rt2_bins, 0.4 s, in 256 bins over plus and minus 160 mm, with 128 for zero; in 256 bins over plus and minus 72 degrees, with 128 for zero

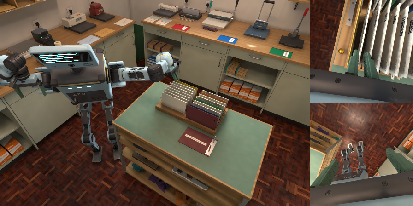R 382 -202 434, 0 0 -100, 0 -100 0, 110. L 52 702 190, 33 37 -87, 75 -66 0, 13. Base. Camera 1314 334 1166, -72 11 -69, 15 99 0

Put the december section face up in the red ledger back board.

0 128 128 128 128 128 128 0 128 128 83 128 128 127 225 128 128 128
